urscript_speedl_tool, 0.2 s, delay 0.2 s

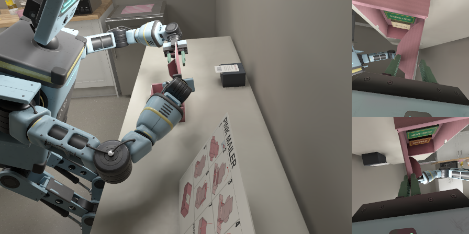R -34 526 984, 0 37 93, -100 7 -2, 5. L -43 526 1172, 4 40 -92, 100 -7 1, 50. Base. Camera 1537, -5 57 82, 100 9 0

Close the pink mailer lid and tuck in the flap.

speedl(in_tool([0.000, 0.000, 0.000, 0.00, 0.00, 0.00]), a=5) # right
rq_move(255) # right
speedl(in_tool([-0.002, 0.012, 0.004, 0.01, -0.04, 0.02]), a=5) # left
rq_move(255) # left
set_base([0.000, 0.000, 0.00])
